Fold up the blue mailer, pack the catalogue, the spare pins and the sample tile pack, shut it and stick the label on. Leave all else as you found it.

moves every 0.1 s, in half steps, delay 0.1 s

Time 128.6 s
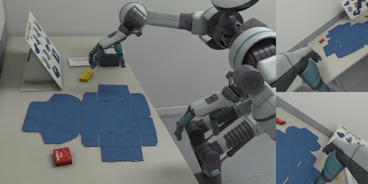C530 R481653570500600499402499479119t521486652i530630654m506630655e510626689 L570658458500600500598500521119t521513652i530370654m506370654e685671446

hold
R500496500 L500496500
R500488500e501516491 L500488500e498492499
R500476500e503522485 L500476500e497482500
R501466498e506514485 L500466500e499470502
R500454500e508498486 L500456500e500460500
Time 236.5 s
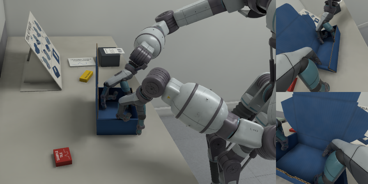C530 R493687536505592462401499485051t525508653i524605654m509554592e555627670 L511678487501599487576491436049t521491653i521399654m508445595e630650442

R503552503 L495428515531460501500i500496500m501501499
L492440493534458498500i500495500
L481454467538458493500i501495500
R501550502 L476468447539460489500m500501499
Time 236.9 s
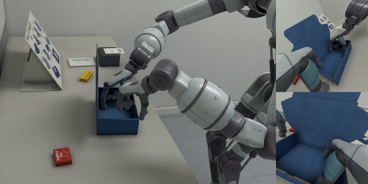C530 R493687536505592462401499485051t525508653i524605654m509554592e555627670 L510662489501599514592504461051t521491653i521395654m509445594e632653445

R501552502 L473474437541462489500e504514514
L474474436540462491500e504516516
L475476438540462491500e501514517
L473476437539462489500
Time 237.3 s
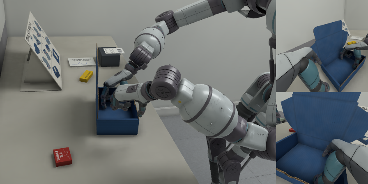C530 R493687536505592462401499485051t525508653i524604654m509554592e555627670 L506655477500591542599505489051t521491653i522394654m509446593e633655447

L461478442541466489500
L444484450540470491500
L427492473535478496500
L413500503527490500500
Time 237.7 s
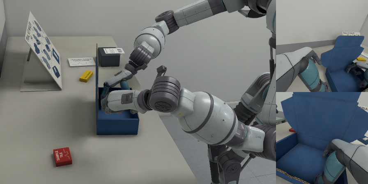C530 R493687536505592462401499485051t525508653i524604654m509554592e555627670 L496649469493576565599500511051t521491653i522394654m509446593e627656451

L436508531516498501500
L482510545
L534512540500498500500
L566512524
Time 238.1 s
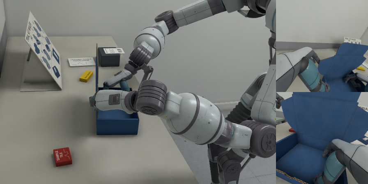C530 R492687536505592462401499485052t525507653i524604654m509554592e555627670 L492649476492571570599499512051t521491653i522393654m509446593e624659456

L573522520499494504500e585538517
L570528532497490510500i500501501
L550528555490484518500i500503501
L523518574478478523500i500505501
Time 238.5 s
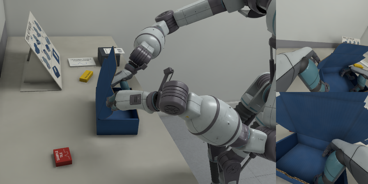C530 R493687536505592462401499485051t525507653i524604654m509554592e555627670 L506652482481573566598508519053t521491653i521389654m509446593e643667462

L495510584469476526500i500506501
L471506581462476528500i501506500e518544593
L451508573461478532500
L437512564461480532500i502505500
